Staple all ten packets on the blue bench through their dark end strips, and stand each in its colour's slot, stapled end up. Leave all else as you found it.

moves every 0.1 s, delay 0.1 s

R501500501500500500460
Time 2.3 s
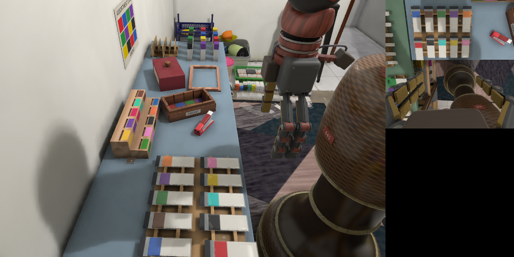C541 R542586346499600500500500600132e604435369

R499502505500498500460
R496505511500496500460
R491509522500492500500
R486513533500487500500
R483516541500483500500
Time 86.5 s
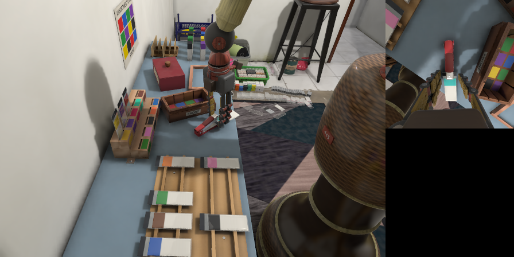C541 R521629417504600503436500577048e564468404

R498475495497500503500
R498484497498500502500
hold
hold
R500501500500500500465
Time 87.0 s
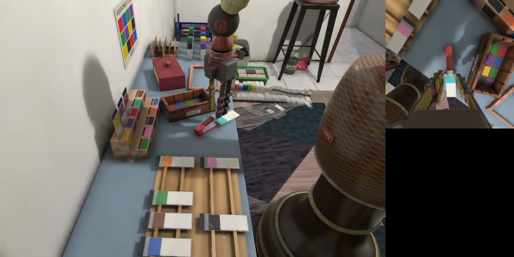C541 R520621416500600500436500577030e570461403

hold
R501500499
hold
R501501500
R502505501
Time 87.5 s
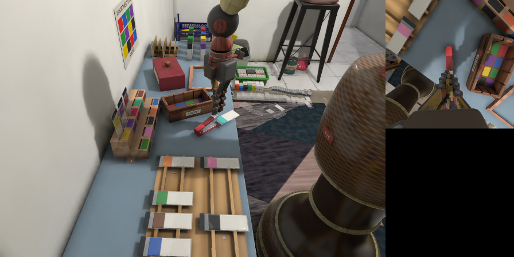C541 R520621416500600500436500577000e570461403

R504510503
R505513503
R504514503
R505516501
R506518500
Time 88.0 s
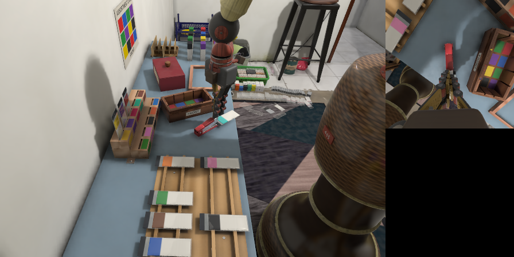C541 R522626417500600500436500577000e568464405

R506518500
R507521500
R507520499
R507519499
hold
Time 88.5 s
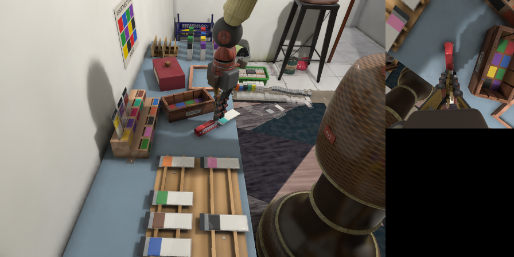C541 R522628417497600499436499577000e567466406

hold
R504508499
R501497499
R498487498
R497481496501500499538
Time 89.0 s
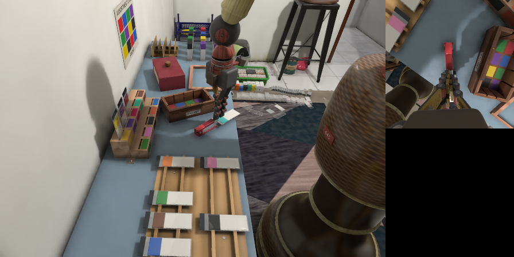C541 R522626417500600500436500577000e567465405

R499481497503500496500
R501486499506500492540
R501494501506500494540
R499498501503500498540
R501501500500500499535
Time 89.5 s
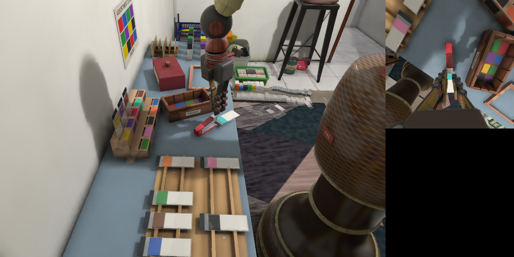C541 R521620416508599507437500577017e568462401

R501500501
hold
hold
hold
hold
hold
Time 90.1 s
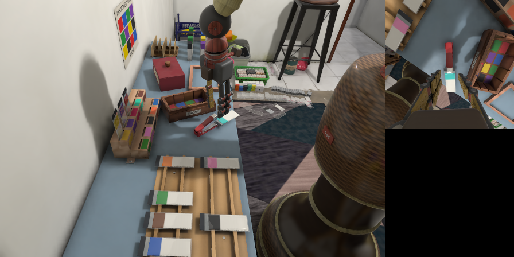C541 R521619416509599506436501577047e568462401

R502505500501499500500
R502511500502499498500
R503519501504499496500
R502524501504498496500
R503524501503498497500
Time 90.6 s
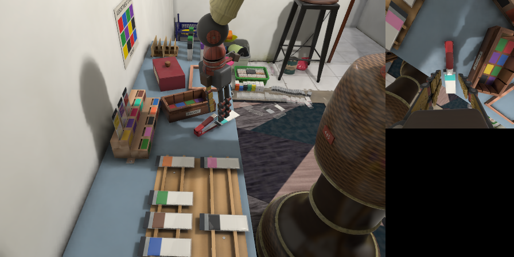C541 R521625417512599510435500576047e565466400

R502519501
R502513500501500500500
R502510500
R500506500
hold
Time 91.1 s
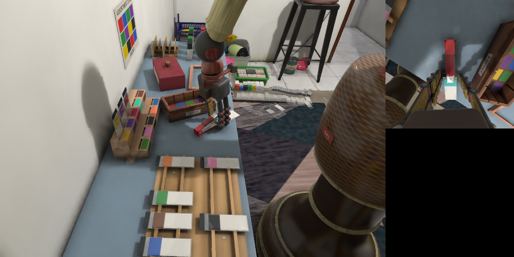C541 R522633417514598513434500575047e560473400

hold
R501501500500500500492
hold
hold
hold
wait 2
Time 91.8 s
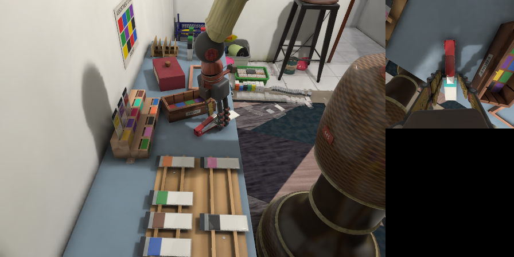C541 R522633417515598512434500575044e560473400

hold
R501501500500500500497
hold
R501501501500500500490
hold
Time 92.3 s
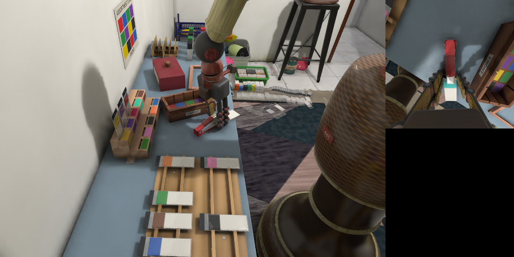C541 R522633417515598512434501575038e559473400

R501501500500500500505
R501501500501500500508
hold
R501501500500500501500
hold
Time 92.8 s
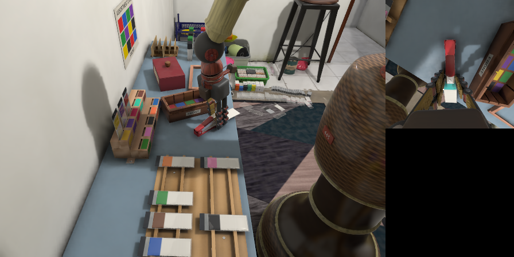C541 R522633417515598513434500575031e559474400

R501501500
hold
hold
R506498504
R512494509
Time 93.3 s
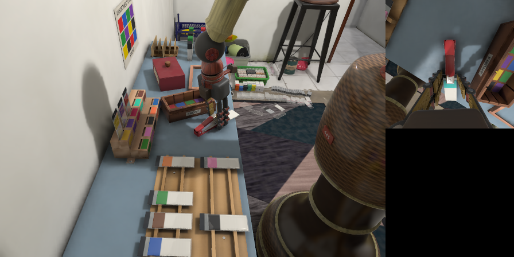C541 R522633417514598512434500575040e560473400

R517487514497501503500
R519481515494503507500
R513473512493505511500
R504467505494506514500
R491467501497507516500
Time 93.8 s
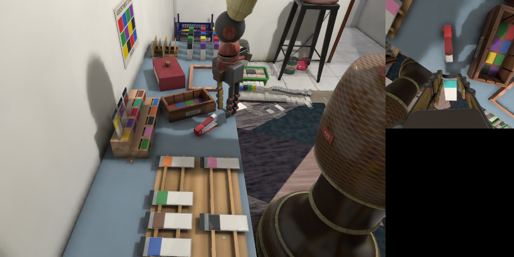C541 R529623423502600504438498579040e570463406

R481472499501509516500
R471479499502509515500
R467484499502509515500
R465487500502509516500
R467487500501509517500
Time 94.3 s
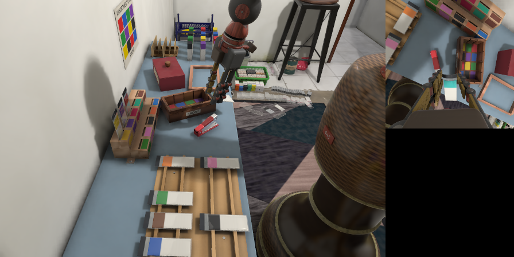C541 R516610423474596508455481587040e580452404

R468487500500509517500
R469488500499509517500e497501496
R469489499498509517500e495503497
R470489499498508517500e495505498
R471490500497508517500e493507498
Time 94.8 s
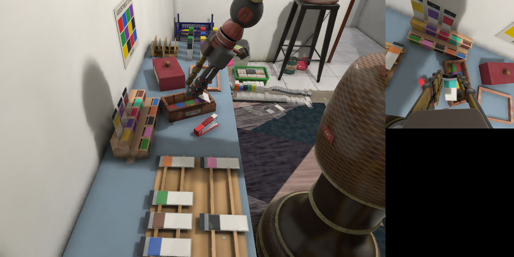C541 R498603423448585514478471593040e581452402

R471490500496507517500
R472491501495505517500
R473491501493503517500
R473491501491501517500
R473492501491500517500
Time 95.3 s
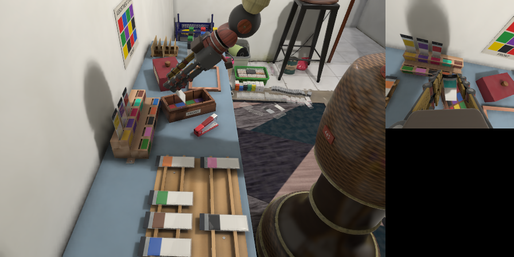C541 R483598424427567513495476597040e577457403

R472491501491500517500
R472491501491500517500
R471491502491500517500
R470492501491499516500
R467493501492500516500
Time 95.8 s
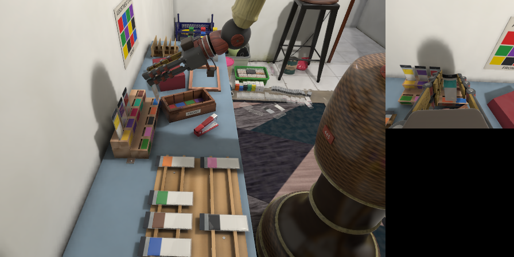C541 R467592425410543504501492600040e571467408

R466496501493501515500
R472502500496501510500
R481505499498500505500
R491504499
hold
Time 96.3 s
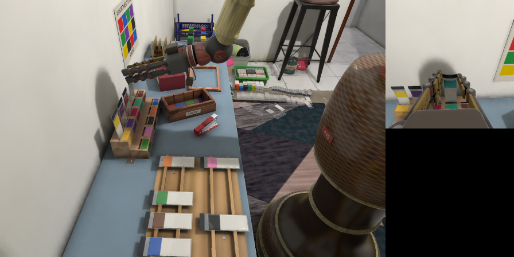C541 R453592425404526502502501600040e562479411

hold
hold
R502505500
R503508500
R503507500
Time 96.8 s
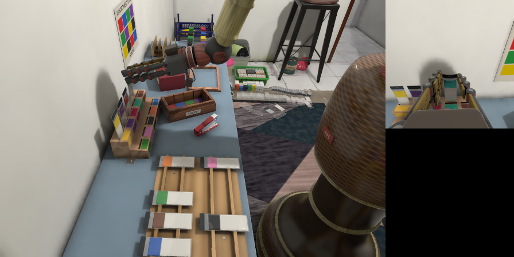C541 R453593426404526502502501600040e562481411

R502504499
R502504499
R501505499
R501507500
R501510500
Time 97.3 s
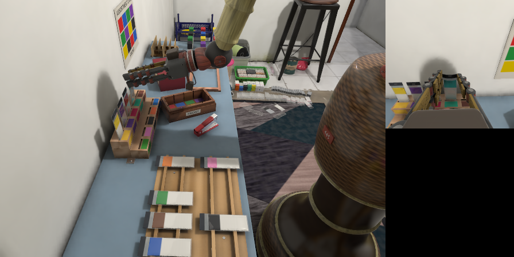C541 R453596425403526502502501600040e561483411

R501512500
R501512499
R501510499
R501508499
R502505500
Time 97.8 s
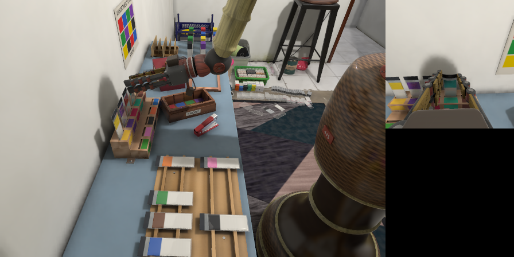C541 R453601425403526502502501600040e559487412

hold
hold
R501500499
hold
hold
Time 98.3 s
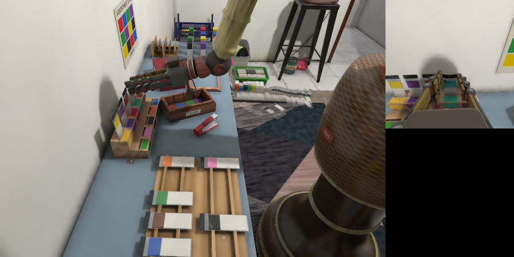C541 R453602426403526502502501600040e558488412

hold
R501500499
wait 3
R501500499500500500504
hold
hold
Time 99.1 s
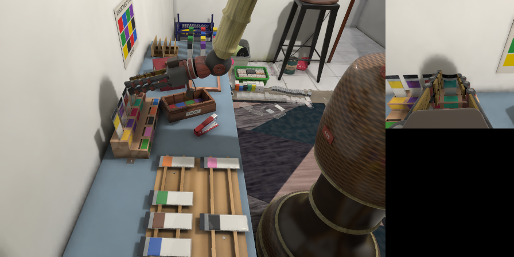C541 R453602425404526502502501600040e558488412

hold
hold
hold
R508498500
R515495497
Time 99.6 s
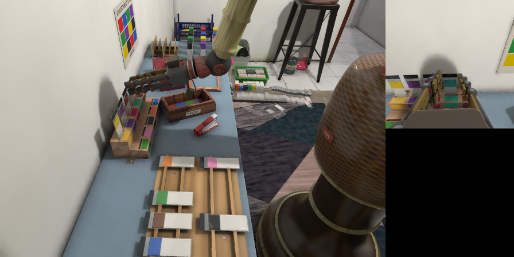C541 R453602425404526502502501600044e558488412

R521495487500501495500
R522497474500502490504
R517500462501502486500
R511505456501502483500
R508507454501501482500
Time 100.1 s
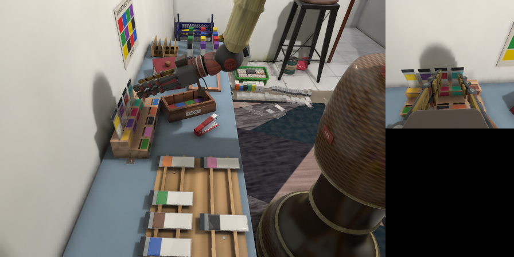C541 R462601416408538504504500600044e563478404

R508508454500500481500
R508508454498499481500
R508507455497498481500
R508508457497497482500
R507507458497497482500
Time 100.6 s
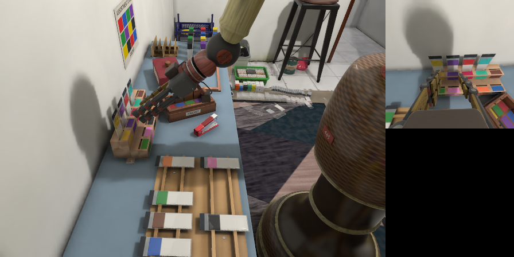C541 R466605391426567503504500600048e565466388

R507508458496497482500
R507508457496498482500
R506508457497499482500
R506508456498499481500
R506509455500499481500
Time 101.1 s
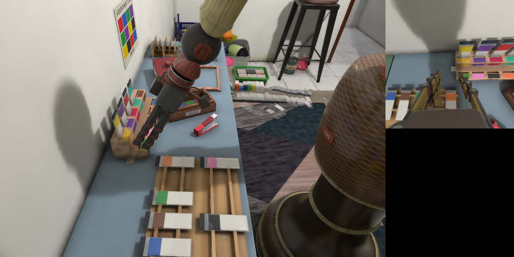C541 R469609368451587496501505600048e564464377

R507509455500500482500
R507509456501501482500
R507509455501501482500
R506510454502500482500
R506511455503500482500
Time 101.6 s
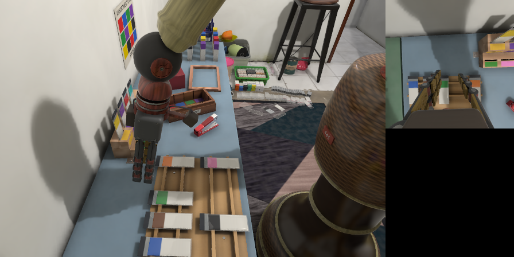C541 R472614344483599497503503600048e557472363

R506513457502500483500
R506516462500500485500
R505518477499500490500
R503517491
R502510499
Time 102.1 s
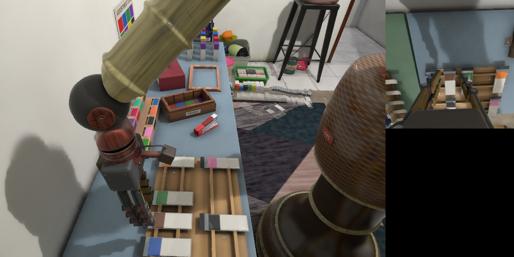C541 R474621323512599501503499600048e548492351

hold
hold
hold
hold
R500501503
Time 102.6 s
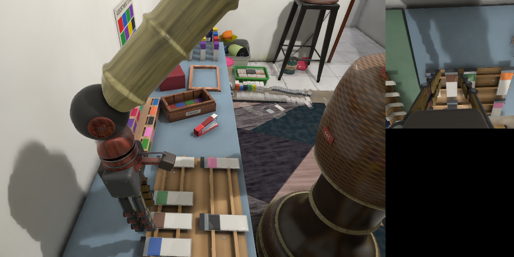C541 R475624322512599500503500600048e547493350

hold
R501500503
hold
hold
hold
R501505501
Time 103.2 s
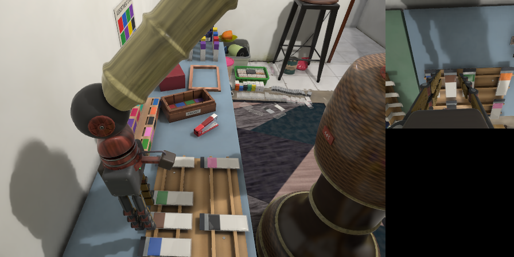C541 R474624323512599500503500600048e547493351

R501510502
R501513502
R500513502
R501511501
R502509501
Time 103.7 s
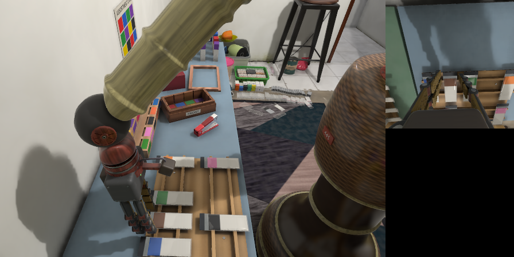C541 R474629323512599500503500600048e546497351

R501504500500501500500
hold
R501501501500500500500
R501501501500500500491
hold
hold
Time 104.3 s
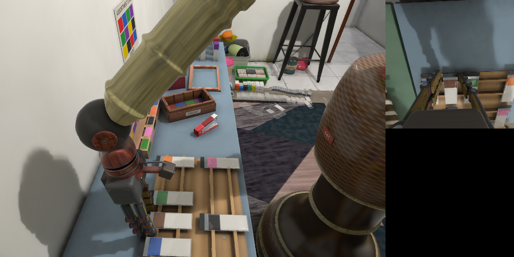C541 R474631323512599500504500600048e545499351

hold
hold
hold
hold
hold
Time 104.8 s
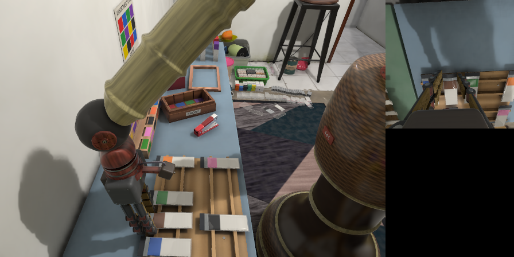C541 R474631323512599499504500600040e545499351

R502493502
R503485505500499500500
R509479517500496501500
R517481531500493501500
R523487542499492501500
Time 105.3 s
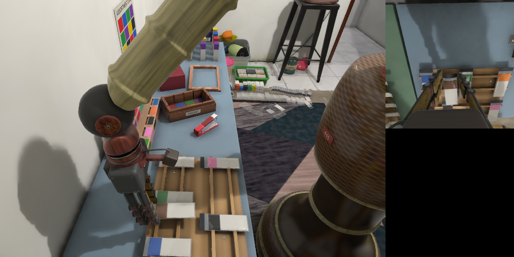C541 R477625328512599500500500600040e547493352

R525493546499491500500
R526497548500490500500
R525497547501490500500
R526497547500490500500
R526497547500490500500
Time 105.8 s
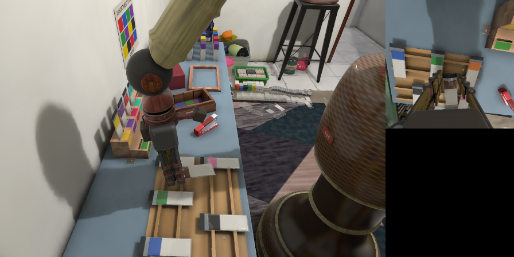C541 R490621352510599501483501599040e553478364

R526497548500490500500
R526497547500491501500
R526497547500491501500
R526496547501490500500
R526497548501490500500
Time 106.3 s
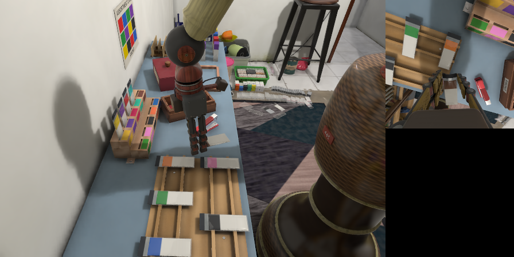C541 R504619377508600502466501594040e559467378

R525497547500490500500
R526498547500490500500
R526497547501491500500
R526497547501491501500
R526498547500490501500
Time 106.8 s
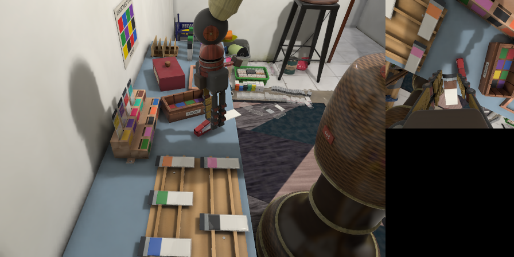C541 R517618402507600503449501586040e566461392

R525500546500490500500
R522505543501491500500
R516520530501494500500
R508532516501497500500
R502532505
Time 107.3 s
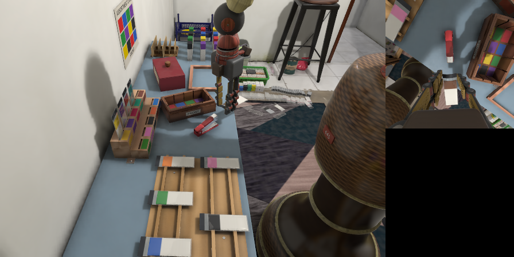C541 R529622422505600504437501578040e571460405

R499523500
R500511499
R502504499
hold
hold
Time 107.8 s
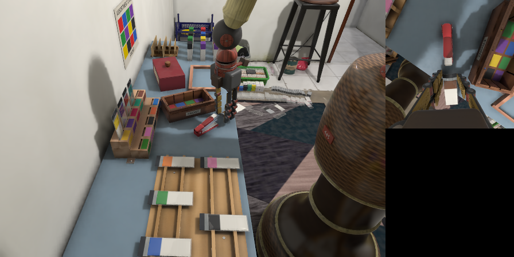C541 R528630423506600504437500577040e566467408

hold
hold
R500500499
R501500498
R501500498
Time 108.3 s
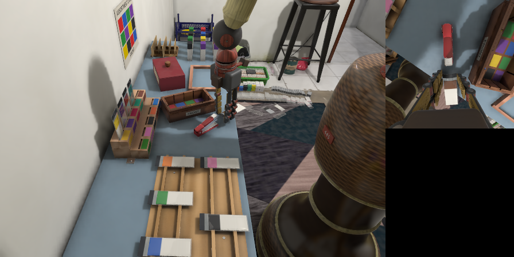C541 R528630423506600505437500577040e566467407

hold
hold
hold
R496501497
R492502493
R488503490
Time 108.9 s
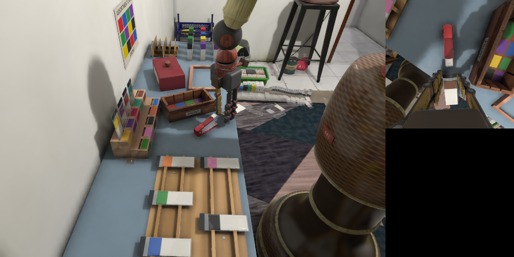C541 R528630422506600505437500577040e566467407

R487504488
R488505490
R493506493500499500508
R497504497
hold
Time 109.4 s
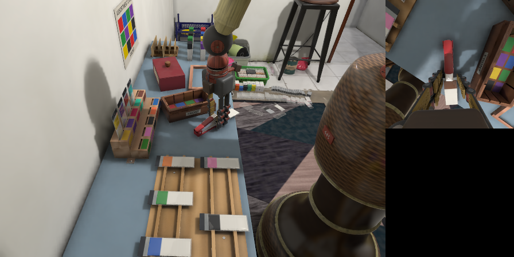C541 R521632417506600505436500577040e562470403

R501500499
hold
hold
hold
hold
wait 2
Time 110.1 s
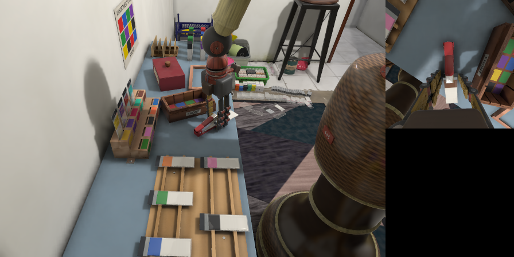C541 R521633417506600505436500577048e562471403

R501500501
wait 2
R502501500
hold
R501499500
R499490499498500502500
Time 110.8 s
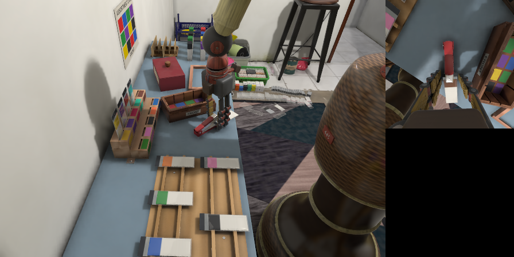C541 R521633417506600505436500577048e562470403

R499479498497500503461
R498472498497501504500
R498472497497501504500
R498482498
hold
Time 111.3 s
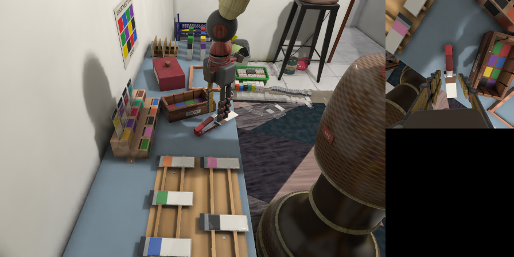C541 R520622416500600501437500577048e569462403

hold
R501501500500499500464
hold
R502500500500500500500
hold
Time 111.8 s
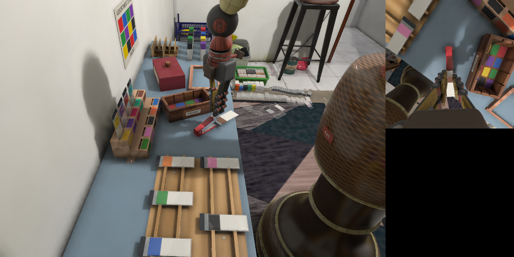C541 R520620416500600500436500577010e570460403

hold
hold
R501501500
R502505501
R504510502
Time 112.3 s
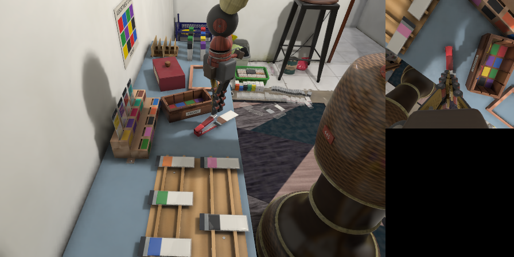C541 R520620416500600500436500577000e569461403

R505513503
R504514503
R504516502
R505517500
R506518499
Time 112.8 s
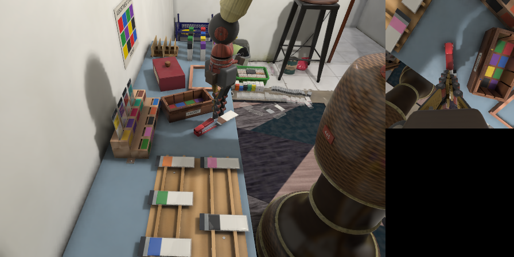C541 R522627417500600500436500577000e567465405

R508521499
R508521499
hold
hold
R504508499
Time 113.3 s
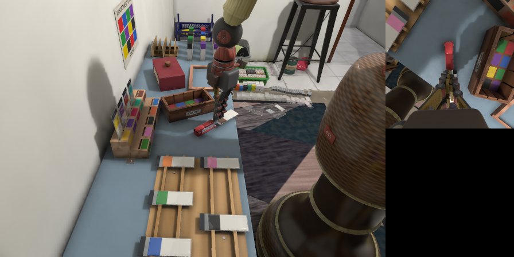C541 R522628417497600499436499577000e566466406

R501497499
R499486497
R498481495501500499538
R499481497504500496500
R500486500506500492540
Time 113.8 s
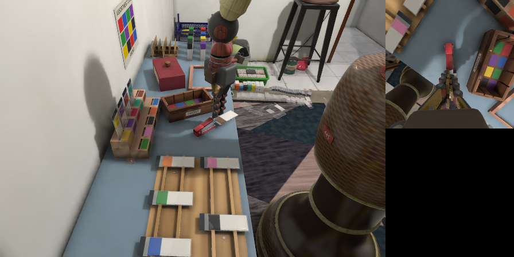C541 R521623416500600500436500577000e568462404

R500493501505500494540
R500499500502500497540
R501500500501500500538
hold
R501500501500500500500
